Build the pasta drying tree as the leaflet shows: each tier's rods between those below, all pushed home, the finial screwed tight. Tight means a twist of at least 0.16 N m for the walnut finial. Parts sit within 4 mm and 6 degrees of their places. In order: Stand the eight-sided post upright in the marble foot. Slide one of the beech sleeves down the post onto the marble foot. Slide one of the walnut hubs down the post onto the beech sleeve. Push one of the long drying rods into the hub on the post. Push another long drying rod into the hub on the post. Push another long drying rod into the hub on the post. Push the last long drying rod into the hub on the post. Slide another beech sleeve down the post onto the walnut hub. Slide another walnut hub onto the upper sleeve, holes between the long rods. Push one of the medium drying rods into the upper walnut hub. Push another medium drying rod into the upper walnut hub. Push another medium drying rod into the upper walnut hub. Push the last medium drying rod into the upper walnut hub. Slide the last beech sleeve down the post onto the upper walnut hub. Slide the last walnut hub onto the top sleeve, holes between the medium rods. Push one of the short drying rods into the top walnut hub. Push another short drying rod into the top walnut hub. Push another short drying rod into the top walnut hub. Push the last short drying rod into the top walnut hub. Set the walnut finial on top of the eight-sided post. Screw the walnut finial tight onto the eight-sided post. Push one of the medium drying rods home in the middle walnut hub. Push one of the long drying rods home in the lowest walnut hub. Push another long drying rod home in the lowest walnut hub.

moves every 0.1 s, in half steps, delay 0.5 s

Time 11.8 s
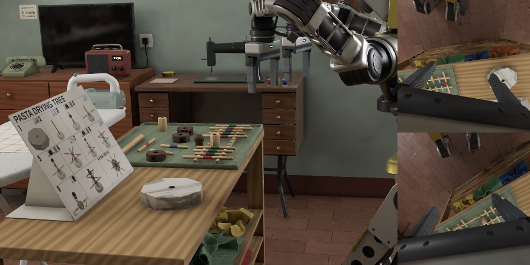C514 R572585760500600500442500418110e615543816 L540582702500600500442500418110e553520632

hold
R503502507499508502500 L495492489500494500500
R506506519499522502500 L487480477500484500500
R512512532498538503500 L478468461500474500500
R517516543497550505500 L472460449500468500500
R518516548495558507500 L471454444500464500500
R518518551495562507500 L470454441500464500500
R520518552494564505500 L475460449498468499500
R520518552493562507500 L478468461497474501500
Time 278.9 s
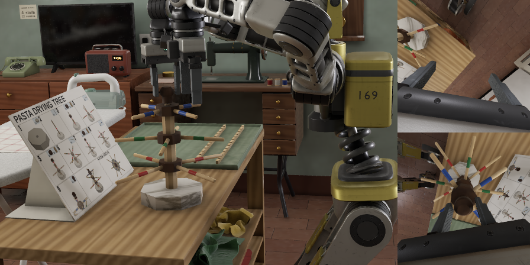C514 R475577667500600500409500458046e515538725 L492566598500600500520500402110e543527550

hold
R500500500500500500500
R500500500500504500500
R500500500500526500500
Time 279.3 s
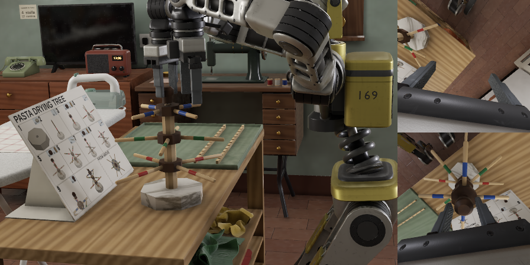C514 R475577667500600500447501415046e515540724 L492566598500600500520500402110e543527550

R500500500500554500500
R500500500500586500500e504486501
R500500500500608500500
R500502500500616500500
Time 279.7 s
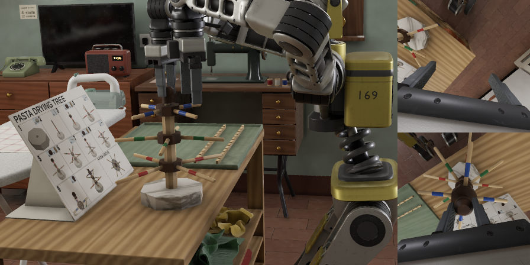C514 R475577667500600500452500412034e515540724 L492566598500600500520500402110e543527550

R500502500500618500500
R500502500502618501500
R500500500502618501500
R500502500500618500500
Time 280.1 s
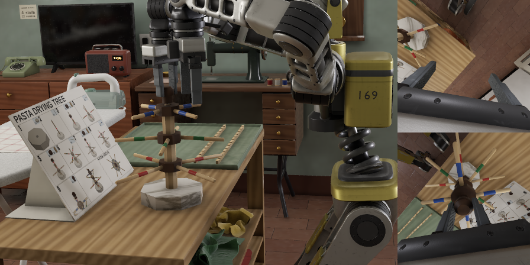C514 R475577667500600500417500445034e516538724 L492566598500600500520500402110e543527550

R500502500500620500500
R500502500502620501500
R500502500502618501500
R499502502500618500500
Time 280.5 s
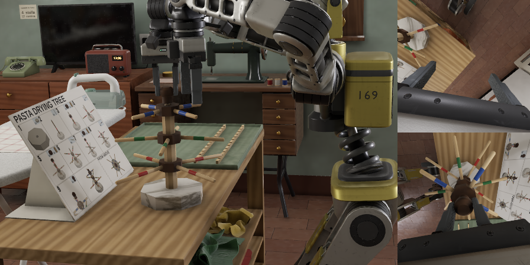C514 R475577667500600500401500517034e516536725 L492566598500600500520500402110e543527550

R499502502500618500500
R500502500502618501500e511478495
R500502500502620501500
R500502500502620501500
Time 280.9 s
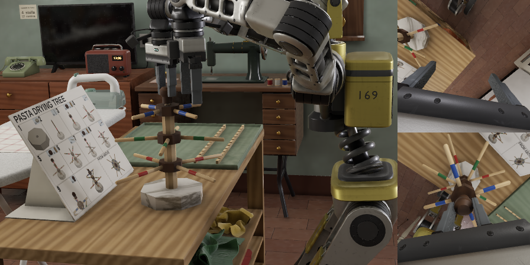C514 R475577667500600500450500587034e517534724 L492566598500600500520500402110e543527550

R499502502500618500500
R499502502500618500500
R500502500501616498500
R500502500501600498500
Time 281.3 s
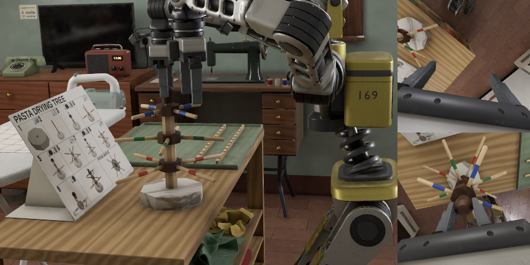C514 R475577667500600500534500594034e519530724 L492566598500600500520500402110e543527550

R500502500500578500500
R500500500500552500500
R500500500500530500514
R500500500500514500512
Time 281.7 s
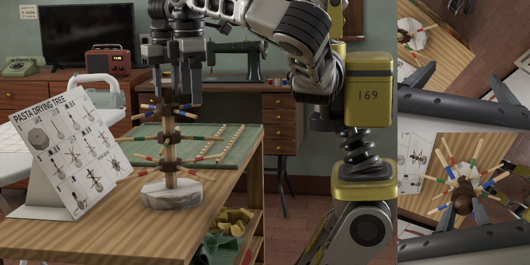C514 R475577667500600500597500523034e521525723 L492566598500600500520500402110e543527550

hold
R500500500
hold
hold
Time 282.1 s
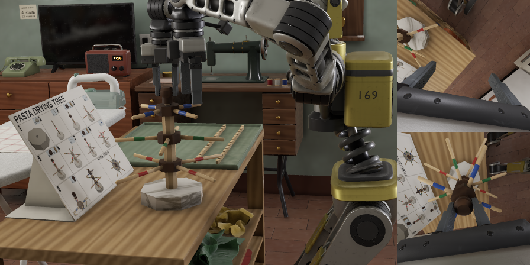C514 R475577667500600500597500475034e522524722 L492566598500600500520500402110e543527550

R500500500500474500500
R500500500500444500500
R500500500500414500500
R500500500500392500500
R500500500500382500500
